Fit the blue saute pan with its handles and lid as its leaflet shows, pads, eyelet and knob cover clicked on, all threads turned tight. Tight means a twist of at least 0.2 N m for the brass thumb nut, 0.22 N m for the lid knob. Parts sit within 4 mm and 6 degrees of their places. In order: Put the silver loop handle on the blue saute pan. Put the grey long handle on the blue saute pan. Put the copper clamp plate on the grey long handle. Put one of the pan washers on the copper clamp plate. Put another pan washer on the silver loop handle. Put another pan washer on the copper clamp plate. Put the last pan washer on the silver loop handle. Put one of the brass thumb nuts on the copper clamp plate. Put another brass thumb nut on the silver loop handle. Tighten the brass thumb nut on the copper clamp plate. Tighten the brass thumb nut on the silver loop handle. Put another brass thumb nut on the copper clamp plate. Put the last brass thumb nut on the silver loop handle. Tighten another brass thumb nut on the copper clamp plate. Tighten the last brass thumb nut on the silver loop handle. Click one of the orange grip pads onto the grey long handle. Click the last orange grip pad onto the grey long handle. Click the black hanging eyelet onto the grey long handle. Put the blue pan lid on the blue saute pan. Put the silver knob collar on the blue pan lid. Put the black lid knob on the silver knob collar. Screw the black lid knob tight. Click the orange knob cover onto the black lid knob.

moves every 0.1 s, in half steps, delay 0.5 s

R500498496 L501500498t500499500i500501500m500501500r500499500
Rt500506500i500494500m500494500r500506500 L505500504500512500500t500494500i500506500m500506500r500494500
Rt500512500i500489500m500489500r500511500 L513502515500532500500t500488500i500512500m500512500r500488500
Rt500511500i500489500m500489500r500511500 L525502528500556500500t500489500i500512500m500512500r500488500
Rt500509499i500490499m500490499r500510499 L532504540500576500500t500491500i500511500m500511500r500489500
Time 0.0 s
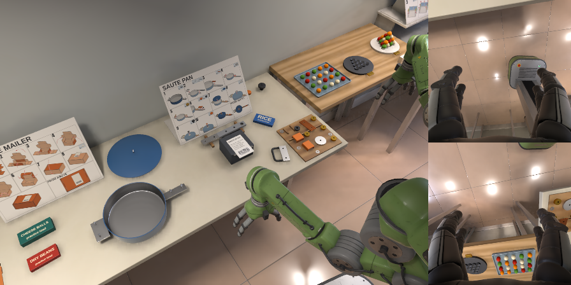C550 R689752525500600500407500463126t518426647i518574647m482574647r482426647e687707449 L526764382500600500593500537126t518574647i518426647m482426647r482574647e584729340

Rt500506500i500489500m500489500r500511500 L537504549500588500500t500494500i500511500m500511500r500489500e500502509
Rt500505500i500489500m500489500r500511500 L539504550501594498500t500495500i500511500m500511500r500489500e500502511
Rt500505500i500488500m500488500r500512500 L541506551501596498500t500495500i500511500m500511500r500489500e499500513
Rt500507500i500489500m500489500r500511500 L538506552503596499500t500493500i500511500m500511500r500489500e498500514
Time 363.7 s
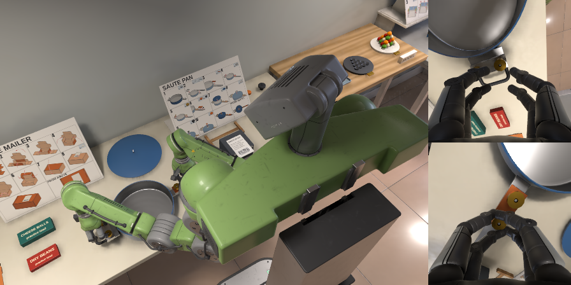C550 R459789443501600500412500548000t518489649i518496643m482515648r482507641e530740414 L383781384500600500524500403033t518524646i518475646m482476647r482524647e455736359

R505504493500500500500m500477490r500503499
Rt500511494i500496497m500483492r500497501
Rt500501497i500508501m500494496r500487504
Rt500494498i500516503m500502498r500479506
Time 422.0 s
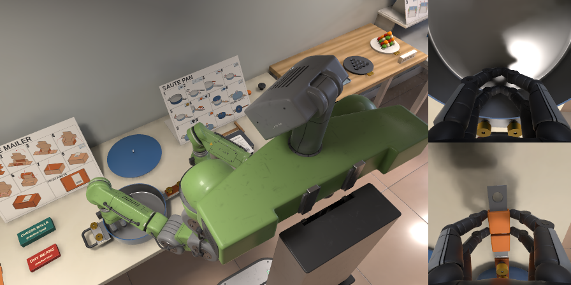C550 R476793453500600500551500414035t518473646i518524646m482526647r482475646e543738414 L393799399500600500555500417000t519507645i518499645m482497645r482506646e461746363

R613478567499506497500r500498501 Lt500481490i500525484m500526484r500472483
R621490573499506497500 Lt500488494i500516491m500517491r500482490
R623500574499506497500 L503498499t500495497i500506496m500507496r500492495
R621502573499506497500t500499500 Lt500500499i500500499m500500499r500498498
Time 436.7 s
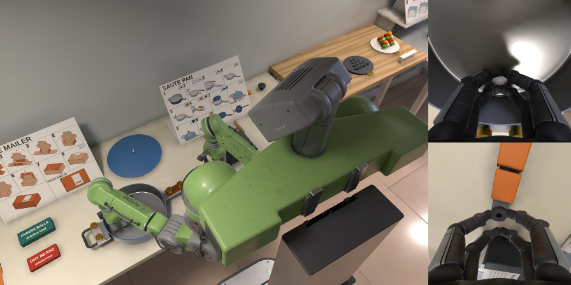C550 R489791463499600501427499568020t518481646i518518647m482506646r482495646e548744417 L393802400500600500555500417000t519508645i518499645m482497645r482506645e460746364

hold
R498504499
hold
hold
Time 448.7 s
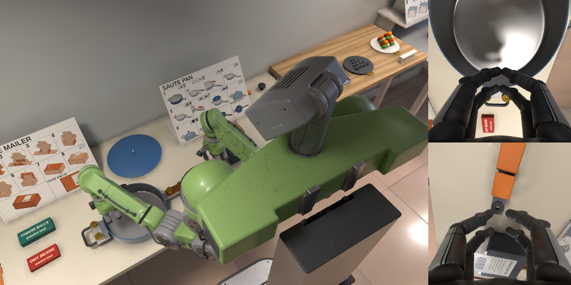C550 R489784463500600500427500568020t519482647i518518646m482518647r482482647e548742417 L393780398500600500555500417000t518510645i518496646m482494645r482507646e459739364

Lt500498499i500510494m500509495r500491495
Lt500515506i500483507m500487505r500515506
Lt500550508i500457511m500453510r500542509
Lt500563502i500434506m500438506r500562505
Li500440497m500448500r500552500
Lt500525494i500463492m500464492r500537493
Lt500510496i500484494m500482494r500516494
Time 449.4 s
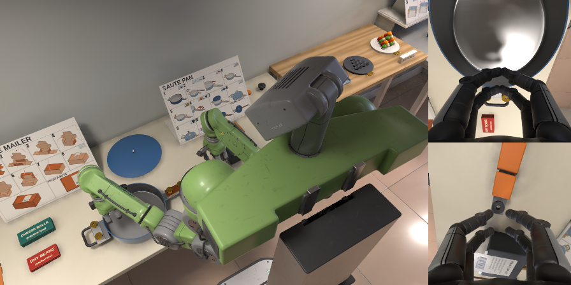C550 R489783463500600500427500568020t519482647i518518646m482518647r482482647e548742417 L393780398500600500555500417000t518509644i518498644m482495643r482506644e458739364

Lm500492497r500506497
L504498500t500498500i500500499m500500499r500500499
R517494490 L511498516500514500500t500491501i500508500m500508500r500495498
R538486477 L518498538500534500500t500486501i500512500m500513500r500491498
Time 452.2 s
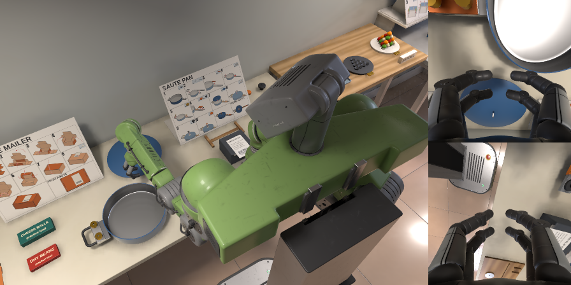C550 R530771438500600500427500568020t519482647i518518646m482518647r482482647e584733388 L413782450499600500415499447026t518523631i518481631m482481631r482519631e459731389

hold
hold
hold
hold
hold
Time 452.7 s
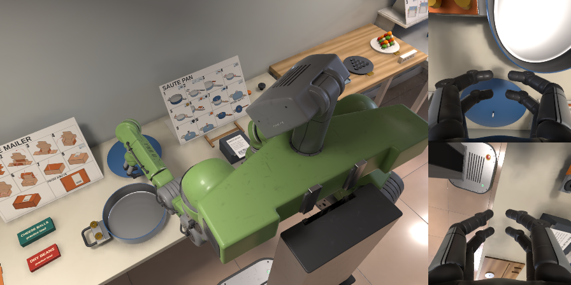C550 R530771438500600500427500568020t519482647i518518646m482518647r482482647e584733388 L413782450499600500415500447022t518519631i518481630m482481630r482518630e459731389

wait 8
B502500500
B508499500
B518499500
B529498500
B539497500
B547496500
B552496499
B553496499
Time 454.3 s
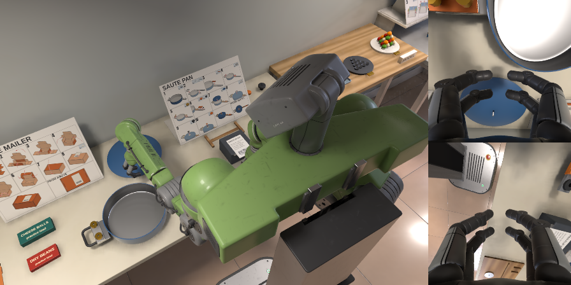C550 R530771439500600501427499568020t519482647i518518646m482518647r482482647e584733389 L412781451499600500415500447022t518519631i518481630m482481631r482518631e459731390

B552496500
B548497500
B542497500
B535497500
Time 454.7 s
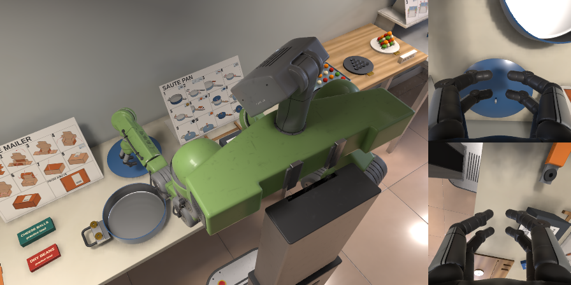C550 R522771455500600500427500568020t519482647i518518646m482518647r482482647e577733403 L405782468499600500415500447022t518519631i518481630m482481631r482519631e453730404

Le497482503 B526498500
B515499499
hold
hold
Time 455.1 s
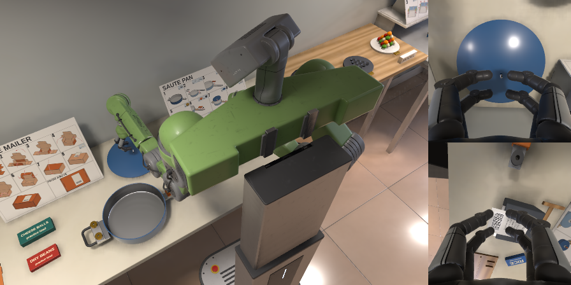C550 R514771475500600500427500568020t519482647i518518646m482518647r482482647e569733423 L396782488499600500415499447022t518519631i518481630m482481631r482519631e444731424

hold
hold
hold
hold
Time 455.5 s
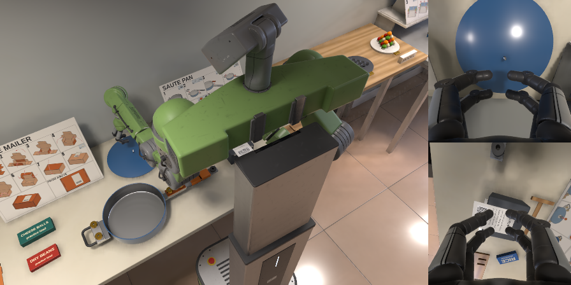C550 R510771484500600500427500568020t519482647i518518646m482518647r482482647e564733433 L393782497500600500415499447022t518519631i518481630m482481631r482519631e439730434

hold
hold
hold
hold
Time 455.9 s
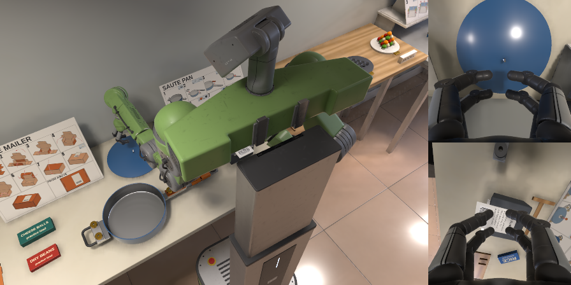C550 R510771483500600500427500568020t519482647i518518646m482518647r482482647e564733433 L393781495499600500415499447022t518519631i518481630m482481631r482519631e439730435

L500512496
L495526496
L495522496
L499508497501500498500
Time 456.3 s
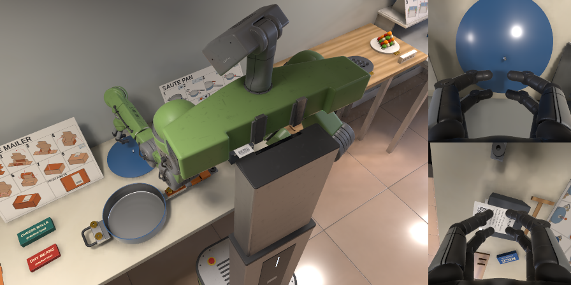C550 R510771484500600500427500568020t519482647i518518646m482518647r482482647e564733433 L393782496499600500415500447022t518519631i518481630m482481631r482519631e439729435

L501502498
hold
hold
hold
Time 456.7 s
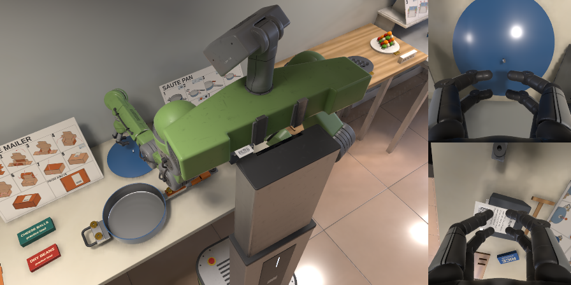C550 R510771483500600500427500568020t519482647i518518646m482518647r482482647e564733433 L392785495499600500415499447022t518519631i518481630m482481631r482519631e439730434

hold
L502514490499498502500
L502530481
L502540481
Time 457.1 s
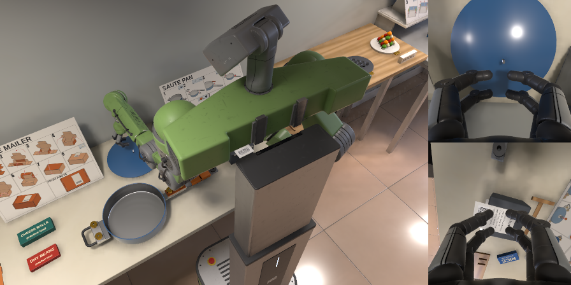C550 R510771483500600500427500568020t519482647i518518646m482518647r482482647e564733433 L392786495500600500415501447022t518519631i518481630m482481631r482519631e439731434

L500538489
L500534496
L501530498
L503520499
hold
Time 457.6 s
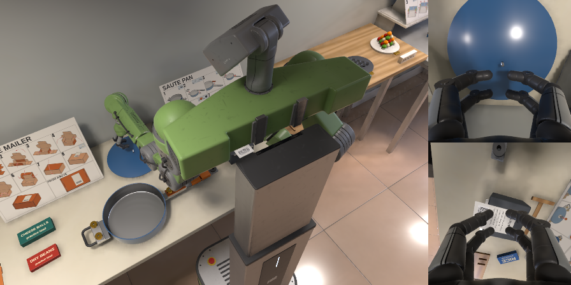C550 R510771483500600500427500568020t519482647i518518646m482518647r482482647e564733433 L392789494500600500416500446022t518519631i518481630m482481631r482519631e440733433

hold
Lt500497500i500503500m500503500r500497500
Lt500495500i500505500m500505500r500495500
Lt500495500m500505500r500495500
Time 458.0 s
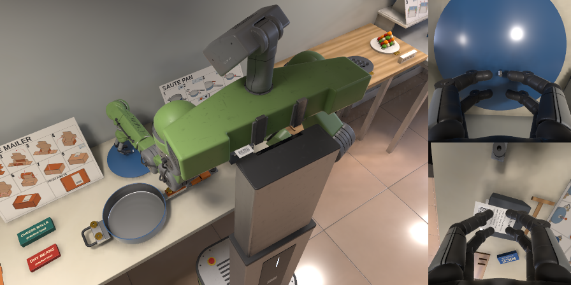C550 R510771483500600500427500568020t519482647i518518646m482518647r482482647e564733433 L392797492500600500416500446022t518519631i518481630m482481631r482519631e440735432

Lt500496500i500505500m500505500r500495500
Lt500497500i500505500m500505500r500495500
Lt500497500i500505500m500505500r500495500
Lt500497500i500505500m500505500r500495500
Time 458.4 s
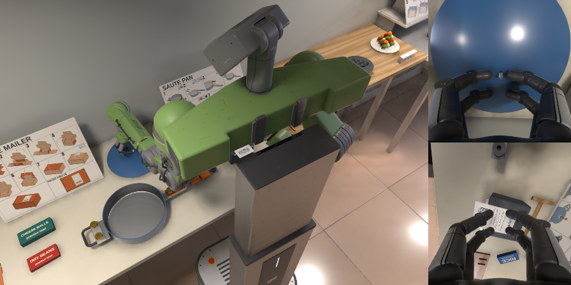C550 R510771483500600500427500568020t519482647i518518646m482518647r482482647e564733433 L392798493500600500416500446021t518518631i518481630m482481631r482518631e440736432

Lt500496500i500505500m500505500r500495500
Lt500501500i500505500m500505500r500495500
Lt500497497i500505497m500505497r500495497
Lt500490492i500515489m500514489r500486489
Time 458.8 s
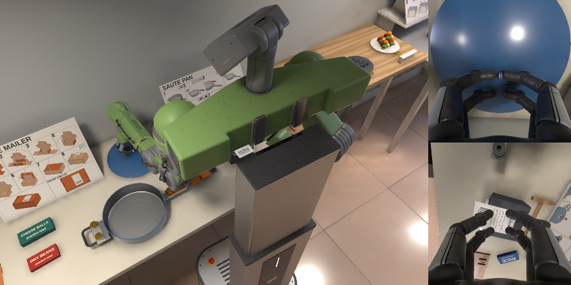C550 R510771483500600500427500568020t519482647i518518646m482518647r482482647e564733433 L392798493500600500416500446010t518513631i518487631m482487631r482512631e440736432

Lt500483487i500523480m500523480r500477480
L501496498t500482487i500525479m500524479r500476479
L501488498t500481487i500526478m500526479r500475479
L501480498t500483488i500525480m500524481r500476481
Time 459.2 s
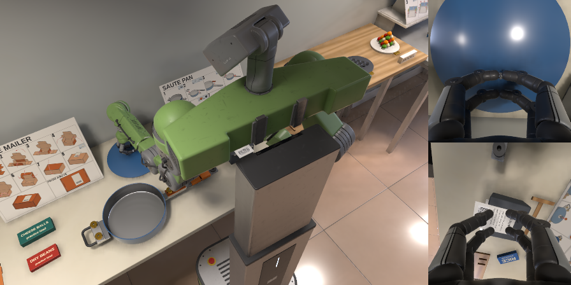C550 R510771483500600500427500568020t519482647i518518646m482518647r482482647e564733433 L392798492500600500416500446003t518510632i518492631m482493631r482507631e440736432

L500468500t500486490i500522484m500519487r500481487
L503462499t500485488i500524480m500521484r500479484
L503456499t500483486i500526477m500523481r500476481
L503460499t500482485i500527475m500525480r500475480
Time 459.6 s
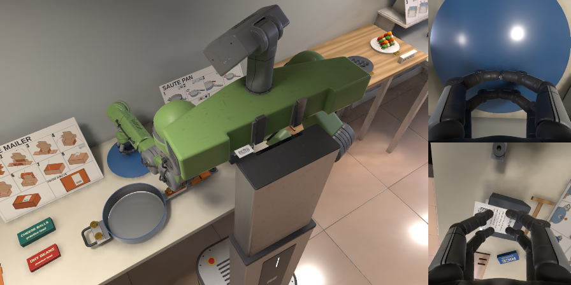C550 R510771483500600500427500568020t519482647i518518646m482518647r482482647e564733433 L392798492500600500416500446000t519509630i518493630m482495628r482505628e440736432

L500474500t499481485i500528475m500526480r500474480
hold
Lr500474479
hold
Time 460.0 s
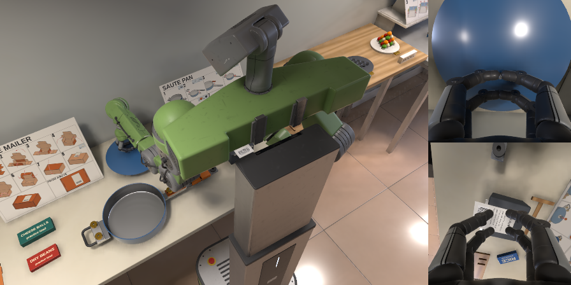C550 R510771483500600500427500568020t519482647i518518646m482518647r482482647e564733433 L392793492500600500416500446000t519509631i518493631m482495629r482505629e440735431

L503490497
L502466495
L500438489
L492418473502500501500
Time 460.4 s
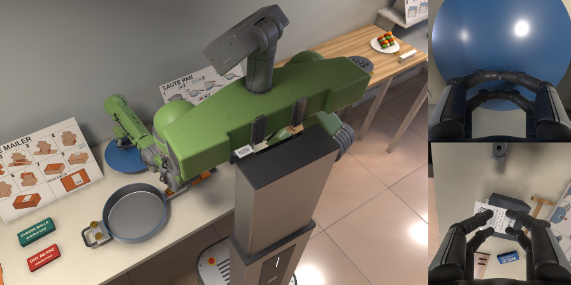C550 R510771483500600500427500568020t519482647i518518646m482518647r482482647e564733433 L392789493500600500416500446000t517509631i518492631m482495629r482505630e440733432

L487416451
L479430428503500499500
L473452412503500499500
L469474401
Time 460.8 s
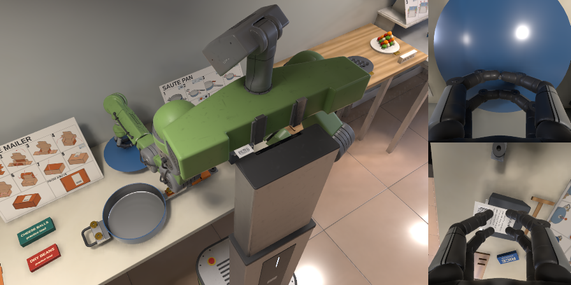C550 R510771483500600500427500568020t519482647i518518646m482518647r482482647e564733433 L392785492500600500416500446000t517508631i518492631m482495629r482505630e440733432

L470488399500502500500t502481485i499529474
L470498399502502501500
L471504407
L478512425
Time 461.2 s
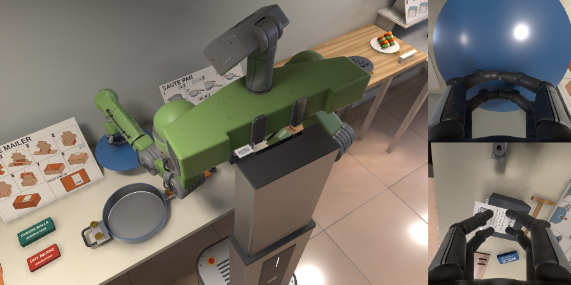C550 R510771483500600500427500568020t519482647i518518646m482518647r482482647e564733433 L388771481499600503416501446000t517508631i518492631m482495629r482505630e440729426

L487516451500500500500
L495510476
L500500491
hold
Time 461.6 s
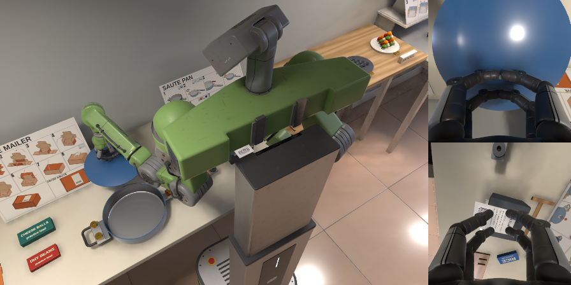C550 R510771483500600500427500568020t519482647i518518646m482518647r482482647e564733433 L381769460499600505415502447000t519508631i518493631m482495629r482505630e441730415

hold
hold
B492499500
B479497500
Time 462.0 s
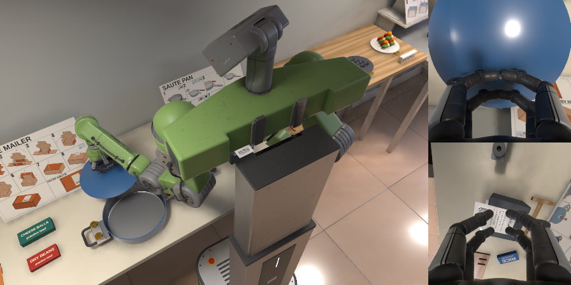C550 R510771483500600500427500568020t519482647i518518646m482518647r482482647e564733433 L378772452499600506415502447000t520508631i518493631m482495629r482505630e442733410

B463494500
B451492500
B443491500
B440491500
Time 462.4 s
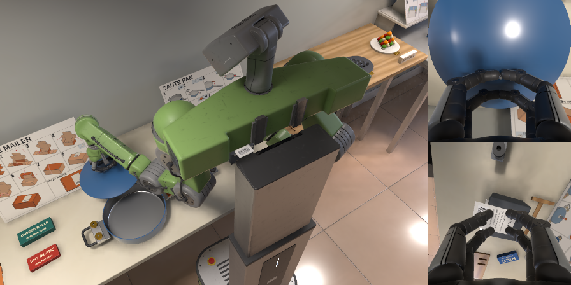C550 R510771483500600500427500568020t519482647i518518646m482518647r482482647e564733433 L379773451499600505415502447000t520508631i518493631m482495629r482505630e442733410

B442492500
B449493500
B459494500
B472495500
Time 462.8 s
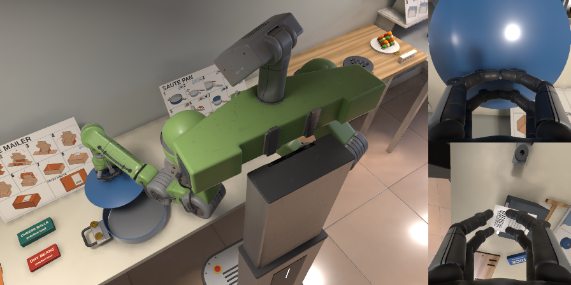C550 R520771470500600500427500568020t519482647i518518646m482518647r482482647e573732422 L388773438499600505415502447000t520508631i518493631m482495629r482505630e451733398

B487498500
hold
Lt498481486i501529473
hold
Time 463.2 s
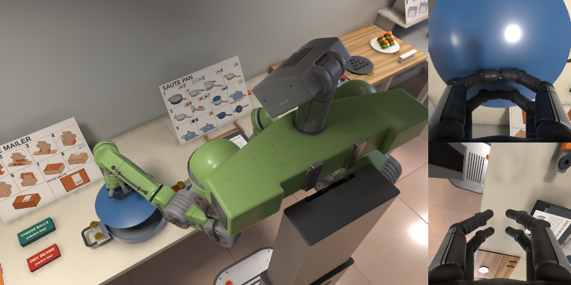C550 R535771450500600501427499568020t519482647i518518646m482518647r482482647e587733403 L403772418498600506415502447000t520508631i518493631m482495629r482505630e465733379

hold
hold
hold
Lt501480484i501528473
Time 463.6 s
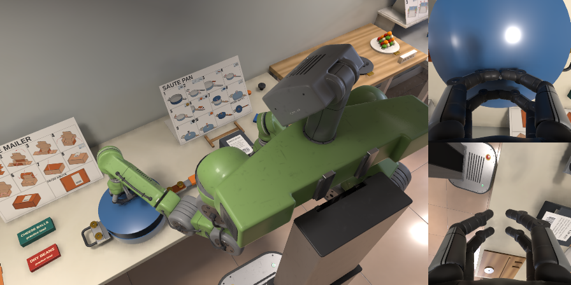C550 R538771447500600500427499568020t519482647i518518646m482518647r482482647e591733397 L406772415498600506415502447000t520508631i518493631m482495629r482505630e470733373

hold
hold
L501512498
L503524493500498500500
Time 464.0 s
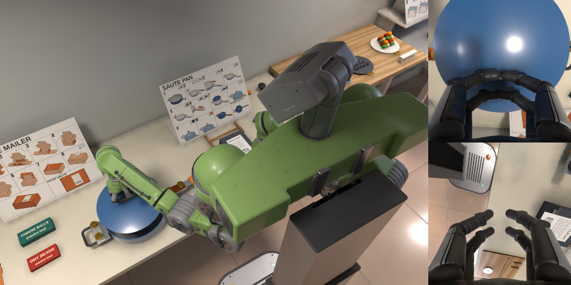C550 R537771447500600500427500568020t519482647i518518646m482518647r482482647e591733397 L406773415499600505415502447000t517509632i518493631m482495629r482505630e470733373

L505518493
L504504495
L503498499
hold
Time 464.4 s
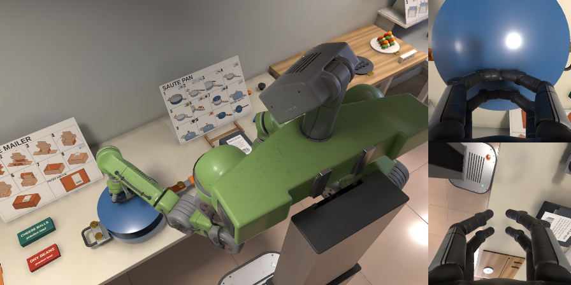C550 R537771447500600500427500568020t519482647i518518646m482518647r482482647e591733397 L406773415499600505415502447000t518509632i518493631m482495629r482505630e469733373

L502496501
hold
hold
hold
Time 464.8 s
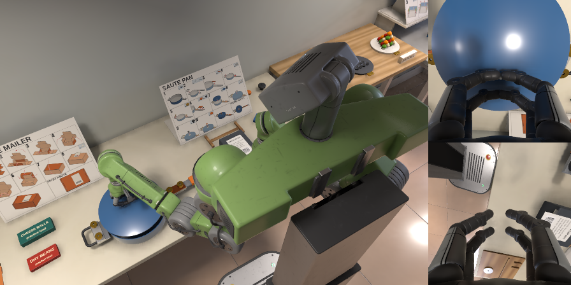C550 R537771447500600500427500568020t519482647i518518646m482518647r482482647e591733397 L406777414499600506416502446000t518509632i518493631m482495629r482505630e470735373

hold
hold
L509504495497500501500
L512512492495500502500
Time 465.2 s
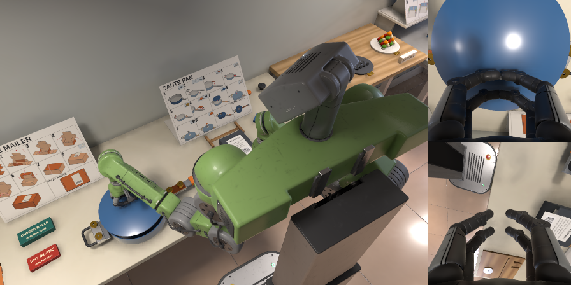C550 R537771447500600500427500568020t519482647i518518646m482518647r482482647e591733397 L406777415499600505416502446000t518509632i518493631m482495629r482505630e470735373

L511514494
L505512498
L503516499
L501520498
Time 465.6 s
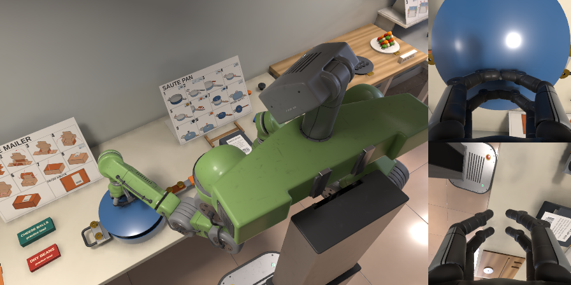C550 R537771447500600500427500568020t519482647i518518646m482518647r482482647e591733397 L406777414499600505416502446000t518509632i518493631m482495629r482505630e470735373

L503512499
L503500499
hold
hold
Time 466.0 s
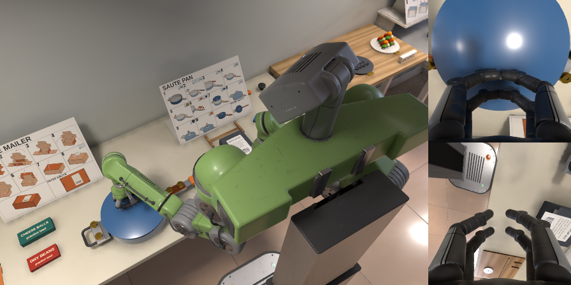C550 R537771447500600500427500568020t519482647i518518646m482518647r482482647e591733397 L407781414498600503416500446000t518509632i518493631m482495629r482505630e472737372

R480506506t500494500i500505500m500505500r500495500
R452514514500502500500t500493500i500506500m500506500r500494500
R422522525500504500500e444510548
R400526533500506500500m500503500e427508557
R385530537501506503500
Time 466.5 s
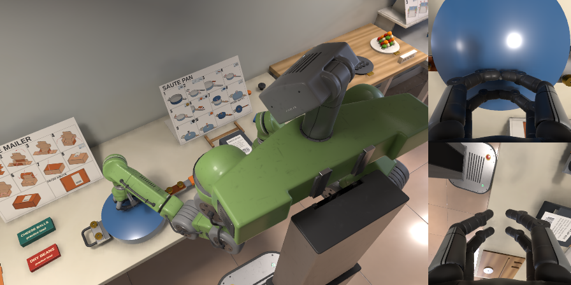C550 R537771447500600500427500568020t519482647i518518646m482518647r482482647e591733397 L407784414498600503416500446000t518509632i518493631m482495629r482505630e472738372

R378532538501506503500
R381530537501506503500
R393526534
R416520527500504504500
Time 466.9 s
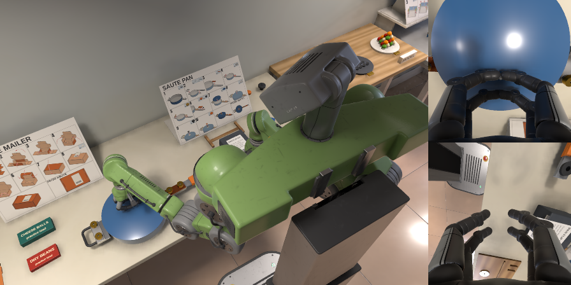C550 R528774450501600500428501569031t519476647i518523646m482523647r482477647e584734403 L407784413498600503416500446000t518509632i518493631m482495629r482505630e472738372

R442514518
R472508509
R495504502
R503502499
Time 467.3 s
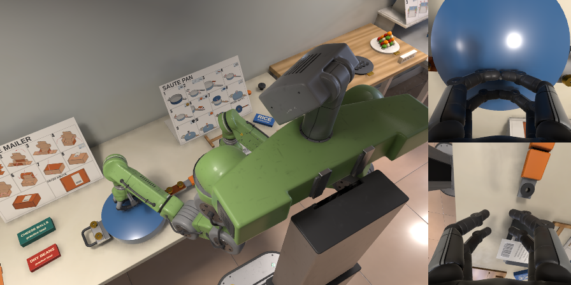C550 R503781458502600499431502573033t519475647i518524646m482524647r482476647e564736417 L407784414498600503416500446000t518509632i518493631m482495629r482505630e472739372

hold
R503500499
hold
hold
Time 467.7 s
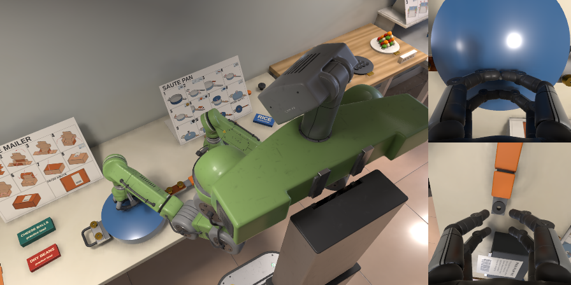C550 R489785463501600499432502574033t519475647i518524646m482524647r482476647e553736423 L407784414498600503416500446000t518509632i518493631m482495629r482505630e472739372

hold
R506512496 Lt501480483i499528474
R507524494
R507530494
R503524497
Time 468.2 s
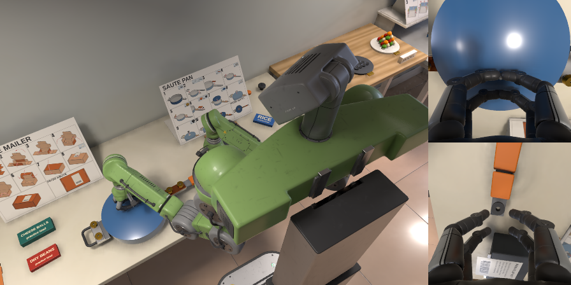C550 R489785463500600499432501574033t519475647i518524646m482524647r482476647e554737422 L407784414498600503416500446000t518509632i518493631m482495629r482505630e472739372

hold
R503502499
hold
Rt500505500i500496500m500494500r500506500
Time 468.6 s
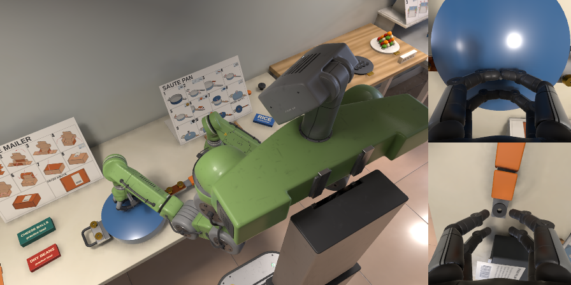C550 R490789462500600499432501574033t519475647i518524646m482524647r482476647e555738422 L407784414498600503416500446000t520509632i518493631m482495629r482505630e472739372

hold
Rt500505500i500496500r500506500
Rt500505500i500499500m500494500r500506500
Rt500505500i500501500m500494500r500506500
Rt500500499m500494500r500506500
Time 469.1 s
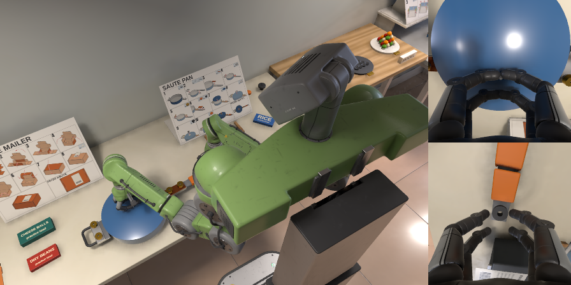C550 R490791462500600499432501574033t519475647i518524646m482524647r482476647e555740421 L407784414498600503416500446000t520509632i518493631m482495629r482505630e472739372

Rm500494500r500506500
Rm500494500r500506500
Rm500494500r500506500
Rt500499501m500494500r500506500
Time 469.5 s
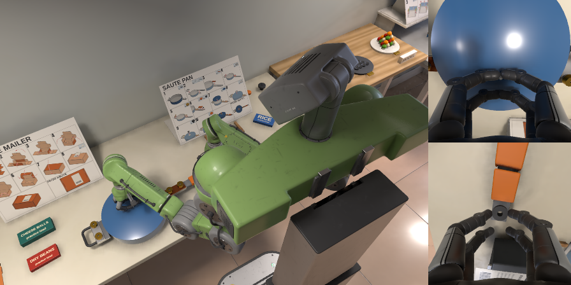C550 R490791462500600499432501574025t519481647i518522647m482518647r482482647e555740421 L407784414498600503416500446000t520509632i518493631m482495629r482505630e472739372

Rt500501500i500498500m500497499r500503499
Rt500505499i500492498m500493497r500507497
Rt500506498i500491498m500493496r500507496
hold
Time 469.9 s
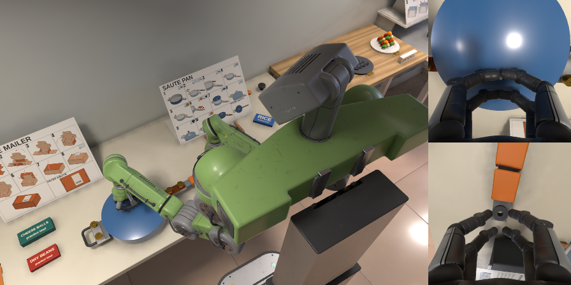C550 R490791462500600499432501574026t519480646i518523647m482511647r482489647e555740421 L407784414498600503416500446000t520509632i518493631m482495629r482505630e472739372

hold
R503496499
R503494499
R503492499
R503490499 Lt498481484i501528475
Li501528475
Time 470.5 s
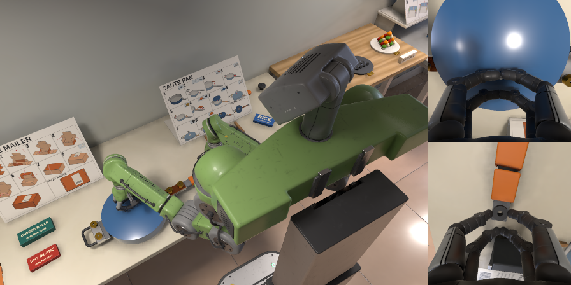C550 R490791462500600499432501574023t519482646i518521646m482506646r482494646e555740421 L407784414498600503416500446000t520509632i518493631m482495629r482505630e472739372

Li501528474
Lt500480483i501528474
Rt500502500 Li501528475
R504498500t500501500i500496499m500495498r500505498 L502500501t501484488i501523482m500521485r500479484
R503486499i500499500m500498500r500502500 L502500501502502501500t500494497i500509495m500508496r500492496
